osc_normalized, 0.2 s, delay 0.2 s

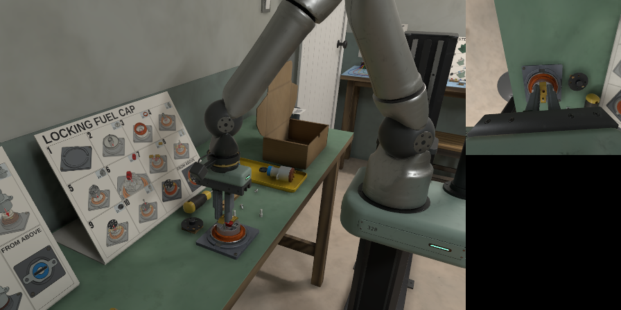R 321 -317 876, 0 0 -100, 5 -100 0, 13. Base. Camera 915 37 1327, -80 -44 -40, -49 87 1

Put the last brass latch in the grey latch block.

[0.000, 0.002, -0.001, 0.001, 0.001, -0.007, 1.00, 0.000, 0.000, 0.000]
